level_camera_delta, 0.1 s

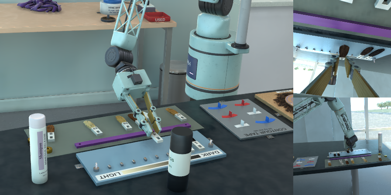R 59 761 1525, 41 51 -75, 88 0 48, 23. Camera 839, 2 39 92, 100 -5 0

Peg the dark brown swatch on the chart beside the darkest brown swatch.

R551503490500503500498
